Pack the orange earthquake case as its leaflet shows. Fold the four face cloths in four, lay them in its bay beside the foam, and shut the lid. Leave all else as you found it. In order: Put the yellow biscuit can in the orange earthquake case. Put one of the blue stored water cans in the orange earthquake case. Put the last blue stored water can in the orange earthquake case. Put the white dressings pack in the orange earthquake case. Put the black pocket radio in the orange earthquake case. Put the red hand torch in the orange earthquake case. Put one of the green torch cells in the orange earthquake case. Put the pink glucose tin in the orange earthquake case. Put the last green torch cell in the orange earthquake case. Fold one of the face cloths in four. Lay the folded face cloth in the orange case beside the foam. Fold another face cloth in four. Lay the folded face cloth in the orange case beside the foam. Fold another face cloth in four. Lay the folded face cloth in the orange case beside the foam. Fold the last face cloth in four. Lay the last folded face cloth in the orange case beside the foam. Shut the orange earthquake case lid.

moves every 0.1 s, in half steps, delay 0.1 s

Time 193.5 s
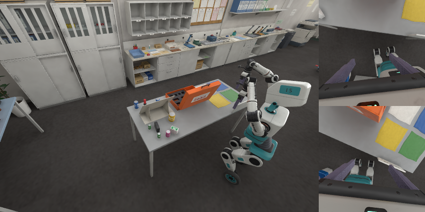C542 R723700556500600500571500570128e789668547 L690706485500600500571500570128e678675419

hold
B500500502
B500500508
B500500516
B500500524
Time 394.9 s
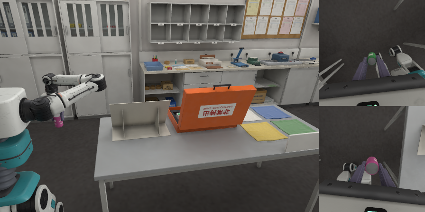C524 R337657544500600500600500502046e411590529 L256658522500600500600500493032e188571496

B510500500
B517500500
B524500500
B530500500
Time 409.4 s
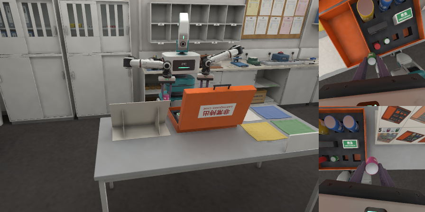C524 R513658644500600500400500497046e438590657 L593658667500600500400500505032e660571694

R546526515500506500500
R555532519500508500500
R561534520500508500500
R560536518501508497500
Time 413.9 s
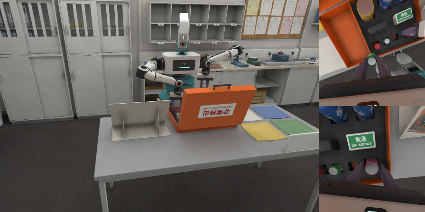C524 R535694650500600500400500507057e464605640 L593658667500600500400500505032e660571694

R500462500e494472502
R500444500
R500436500
R500444500
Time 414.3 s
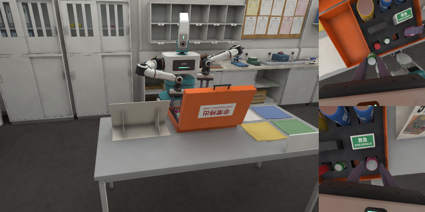C524 R536685650500600500400500507057e463600641 L593658667500600500400500505032e660571694

R500462500
R500482500
hold
hold
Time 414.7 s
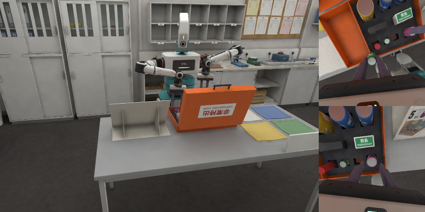C524 R536678650500600500400500507057e462596641 L593658667500600500400500505032e660571694

hold
R486490497500508500500 L485500495500504500500
R468480492500518500500 L468502488500508500500
R451472487500526500500 L452504481500512500500
R442466485500532500500 L442506478500514500500
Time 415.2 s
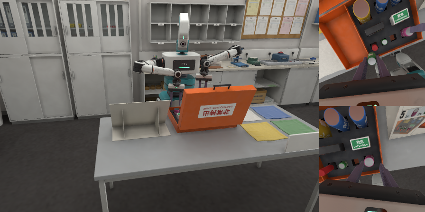C524 R531675649500600500401500516057e459595643 L588658666500600500400500509032e657570691

R440462485500536500500 L439510476498514501500
R441464484500536500500e440484540 L440514477498514501500e445502457
R447472485500534500500 L440514477498514501500e443502461
R452482486501534502500 L438516479501512502500e443508461
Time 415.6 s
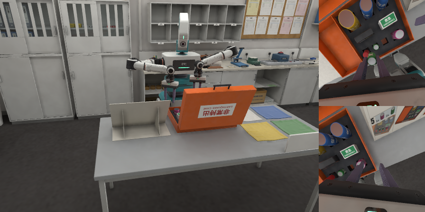C524 R518667646501600500409501541057e445592651 L575661661501600500402501520032e645571681

R455488486501536502500 L438518479501512502500
R457490485501536502500 L441518479498512501500
R458488487500534500500 L444522480498512501500
R460488486498534501500 L448528484498510501500
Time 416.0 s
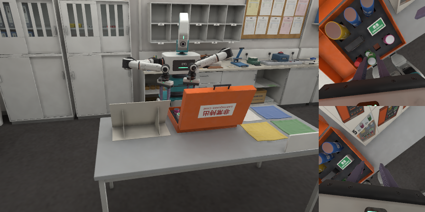C524 R508664643500600500423500564057e436592658 L561665656500600500404500529032e632573673

R460490486498534501500 L461540488
R460490486500534500500 L474552493e466524482
R461490488501532502500 L488556496500500500500e478524485
R465492490501530502500 L496552501e488524489
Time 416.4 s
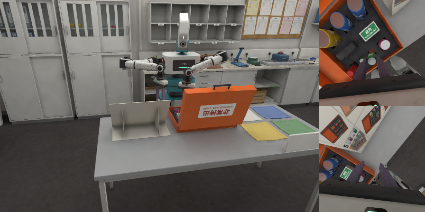C524 R499661640500600500442500582057e429593665 L553675654500600500405500532032e623579668

R473492492500524500500 L500542500e494522492
R480494494500516500500 L502530499e497514495
R491498497500508500500 L500516500
R497500499
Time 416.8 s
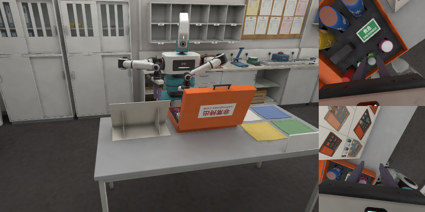C524 R494660639500600500456500590057e425594670 L553683654500600500405500532032e621583665

R500500500
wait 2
L501504502
L499508503
L499514503
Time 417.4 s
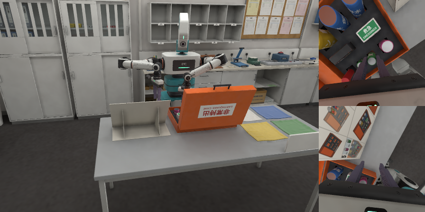C524 R494660638500600500456500590057e425595670 L553684654500600500405500532032e620584665

L498518501
L500516500
L500510500
L500504500
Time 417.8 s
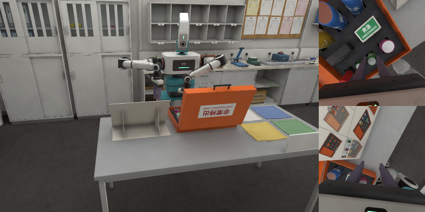C524 R494660638500600500456500590057e425595670 L553687654500600500405500532032e620586665

hold
hold
L500506500
L500514500
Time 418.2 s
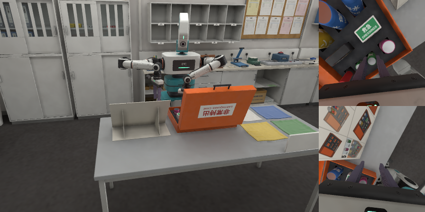C524 R494660638500600500456500590057e425595670 L553688654500600500405500532032e620586665

L500522500
L500524500
L500520500
L500514500
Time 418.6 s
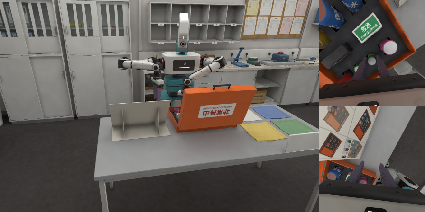C524 R494660638500600500456500590057e425595670 L553693654500600500405500532032e619589664

L500508500
hold
hold
L500502500500500500514
L500502500500500500508
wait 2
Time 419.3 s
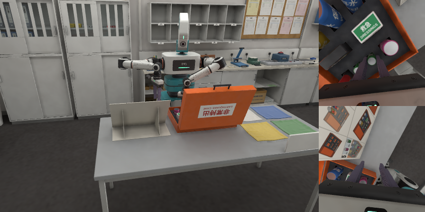C524 R494660639500600500456500590057e425594670 L553694654500600500405500532032e618590663

hold
hold
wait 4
L500480500
L500456500
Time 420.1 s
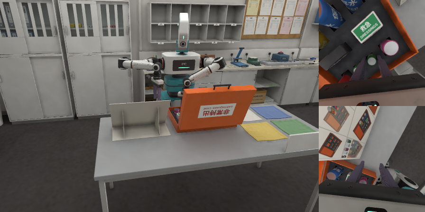C524 R494660638500600500456500590057e425595670 L553694655500600500405500532040e618590663

L500434500e513456513
L500422500e513452516
L503418501e517454518
L510422501500502500500
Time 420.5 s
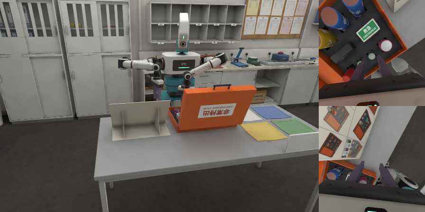C524 R494660639500600500456500590057e425595670 L553679654500600500405500532040e621582666

L524436501500516500500
L540452502502528499500
L550462500502532499500
L556466501500534500500
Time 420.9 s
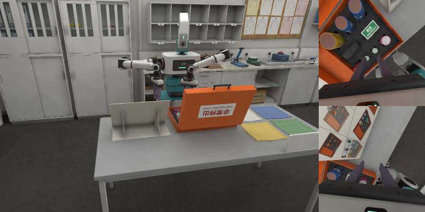C524 R494660639500600500456500590057e425595670 L560666655500600500411500545040e628576670

L557470503500536500500
L560474504502534499500e553494530
L560480504502534499500e553496532
L563486504501534497500
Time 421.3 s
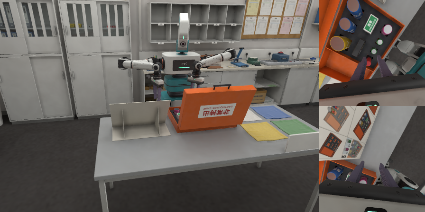C524 R494660638500600500456500590057e425594670 L573659655499600500426500567040e641575676

L564488506499534498500
L564488506500534500500
L564488506502534499500
L564488506501534497500
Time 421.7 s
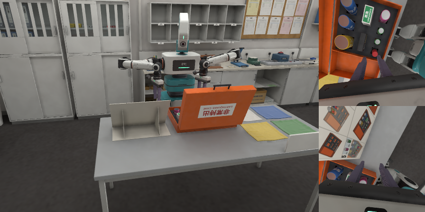C524 R494660639500600500456500590057e425595670 L587657656499600500446500584040e654577684

L559490506499532498500e542506542
L552490506500528500500e536504541
L543492503502522499500
L531496503502518499500
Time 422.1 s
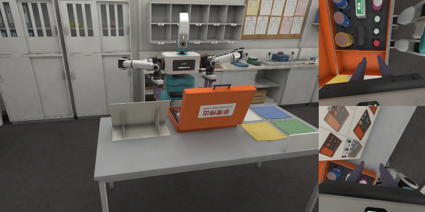C524 R494660639500600500456500590057e425594670 L599654657499600500466500594040e664579693

L516498502
hold
hold
hold
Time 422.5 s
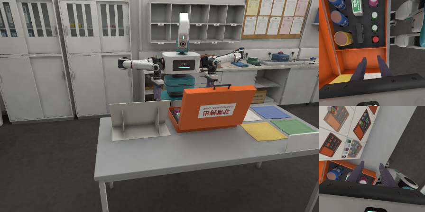C524 R494660639500600500456500590057e425594670 L602654657500600500472500596040e666580696

B499500502
B498500506
B496500513
B494500520
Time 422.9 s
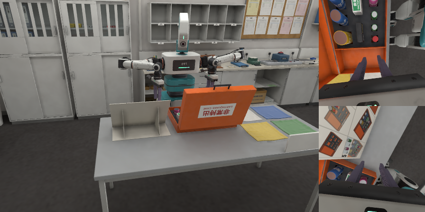C524 R495660638500600500455500589057e426594669 L603654659500600500471500596040e666580697

B492500527
L501498502 B490500533
R502500499 B488499539
B487499545
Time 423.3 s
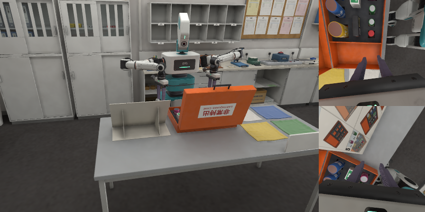C524 R503660638500600500447500585057e431594663 L609654668500600500462500593040e669580711

L500500500 B485499551
B483499557
L501500502 B481499561
L501500502 B480499565
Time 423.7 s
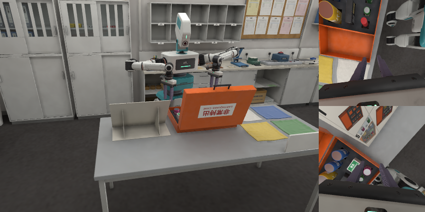C524 R518660639500600501434500575057e442594653 L618654686500600500448500585040e670580736

B480499570
B479499574
B477498576
R501500502 B476498579
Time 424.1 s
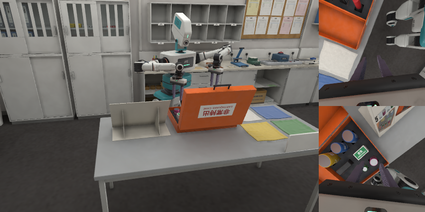C524 R538660645500600501419500559057e460594642 L625654712500600500431500572040e665580772

B476498581
B476498582
B475498583
B475498584
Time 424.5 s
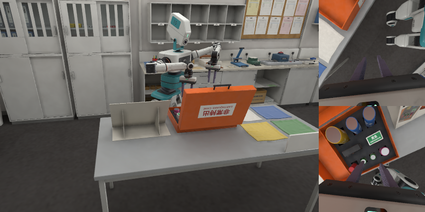C524 R558660656500600501407500537057e483594634 L626654743500600500415500553040e650580810

B475498583
B475498582
B476499581
B477499580
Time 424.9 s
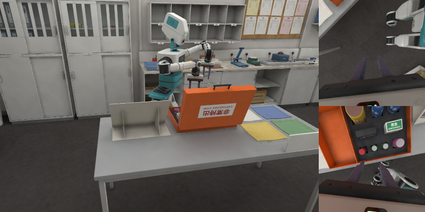C524 R574660672500600500401500513057e508594632 L618654773500600500404500529040e624580845

B477498577
B478498573
B479499570
B480499566
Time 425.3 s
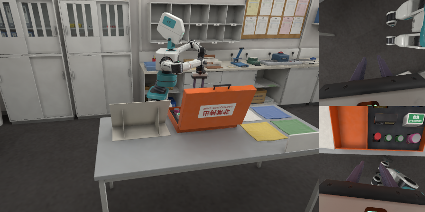C524 R586660690500600500401500489057e531594636 L605654799500600500400500507040e594580870

B482499562
B483499557
R501500497 B485499551
B486499545
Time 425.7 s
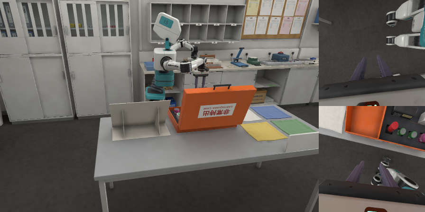C524 R592660707500600500404500471057e548594643 L591654817500600500401500488040e565580885

B488500540
B490500534
R500500500 B492500527
L502500499 B494500520
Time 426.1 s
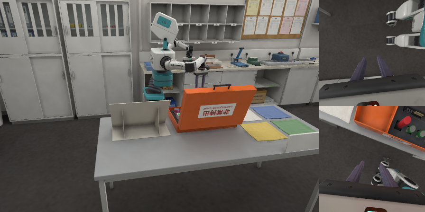C524 R594660717500600500408500460057e558594649 L580654826500600500403500477040e546580892

R499500498 L501500497 B496500514
R499500498 B498500507
B502500502
L502500499 B507500500
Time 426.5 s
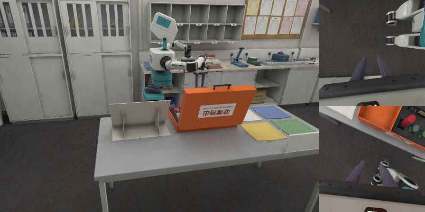C524 R594660720500600500410500457057e562594652 L577654829500600500404500473040e538580893

B514500500
B522500500
B530500500
B536500500
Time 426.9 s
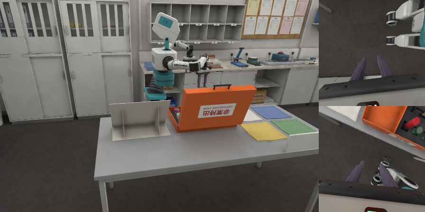C524 R601660721500600500410500457057e567595653 L584654830500600500404500473040e544580894

B542500500
B547500500
B552500500
B557500500
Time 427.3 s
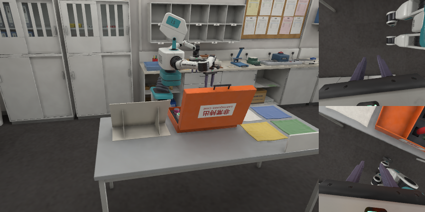C524 R620660725500600500410500457057e585595656 L603654834500600500404500473040e562580898

B562500500
B565500500
B567500501
B569500501
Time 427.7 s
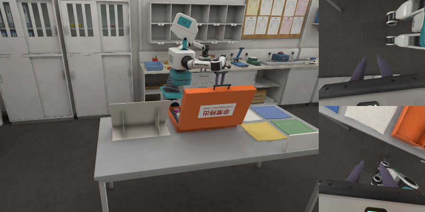C524 R647660730500600500410500457057e611595661 L630654839500600500404500473040e588580903

B571500500
B572500500
B571500500
B570500500
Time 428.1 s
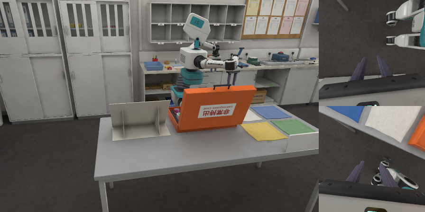C524 R678660736500600500410500457057e642595667 L661654845500600500404500473040e619580909

B568500500
B566500500
B562500500
B559500500
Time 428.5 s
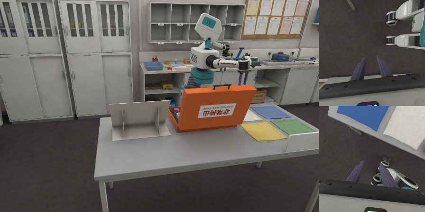C524 R707660742500600500410500457057e672595673 L690654851500600500404500473040e648580915

B554500501
B549500501
B544500500
B538500500
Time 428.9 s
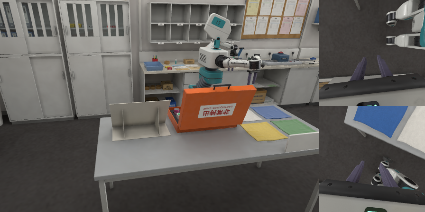C524 R730660747500600500410500457057e696595678 L713654855500600500404500473040e672580919

B531500500
B524500500
B517500500
B510500500
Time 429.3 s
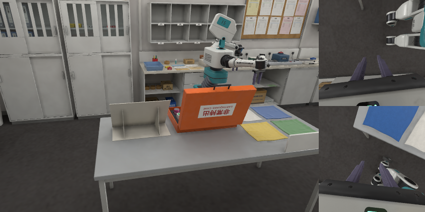C524 R743660749499600500410500457057e710595681 L725654858500600500404500473040e686580922

B504500499
B502500496
B503500489
B505500482
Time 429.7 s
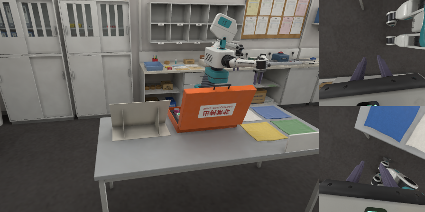C524 R744660749500600500409500458057e712595681 L727654857500600500404500474040e689580922

B508500475
B510500469
B512499463
R499500498 B514499457
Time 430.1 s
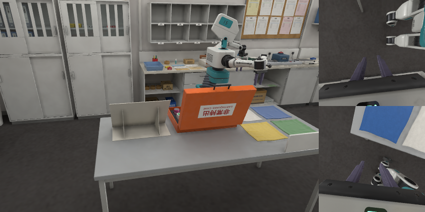C524 R743660741500600500406500465057e706595677 L735654851500600500402500482040e701580919

L501500497 B516499451
L501500497500502500500 B517500446
B518499441
B520499436
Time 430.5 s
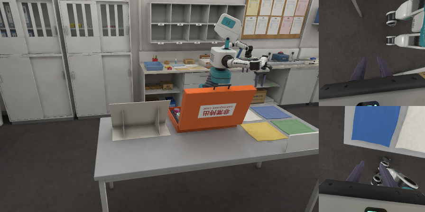C524 R739660727500600500402500480057e693595670 L749654837500600500400500498040e724580910

B521499431
B522499428
B523498425
R499500498 B525498422
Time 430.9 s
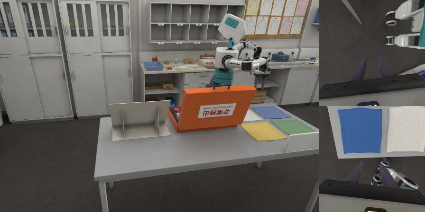C524 R731660710500600500400500501057e674595664 L764654815500600500402500519040e754580892

B525498420
B525498418
L500500500 B526498417
B526498416
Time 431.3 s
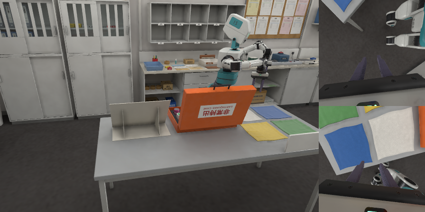C524 R716660692500600500403500526057e651595661 L774654786500600500410500543040e784580864

R500502500498502501500 B526498417
B526498417
R500500500500500500500 B525498418
B525498420
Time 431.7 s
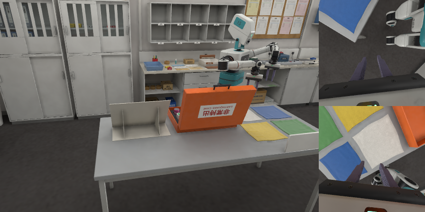C524 R698660678500600500414500551057e627595665 L778654754500600500424500565040e807580827

B524498422
B523499425
B522499428
B521499432
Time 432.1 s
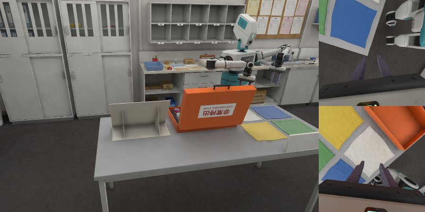C524 R678660670500600500428500569057e605595674 L773654725500600500441499581040e819580788

B520499436
B519499441
B517499446
B515499451
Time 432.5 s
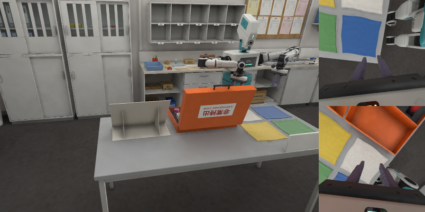C524 R661660667500600500442500582057e590595685 L765654702500600500457500590040e822580755

B513499457
L501500502 B512500463
B510500469
R503500501 B507500475
